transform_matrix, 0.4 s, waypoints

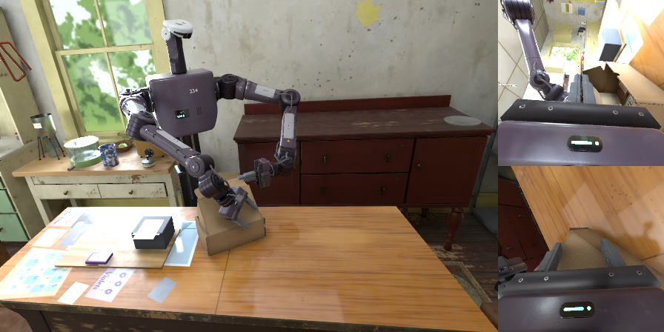R 639 46 109, -1 61 -79, 48 -69 -54, 68. L 481 79 182, 2 -100 0, -1 0 -100, 2. Base. Camera 1502 -284 743, -84 33 -42, 40 92 -7
right matrix: 0.880 0.475 -0.015 0.639 0.384 -0.692 0.611 0.046 0.281 -0.544 -0.791 0.109; gripper: 0.068
left matrix: -1.000 -0.007 0.022 0.481 -0.022 -0.001 -1.000 0.079 0.007 -1.000 0.000 0.182; gripper: 0.002
base: 0.000 0.000 0.000

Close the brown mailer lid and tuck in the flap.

right matrix: 0.880 0.475 -0.018 0.638 0.386 -0.692 0.610 0.047 0.277 -0.544 -0.792 0.107
left matrix: -0.921 0.389 0.022 0.488 -0.018 0.014 -1.000 0.079 -0.390 -0.921 -0.006 0.158; gripper: 0.000
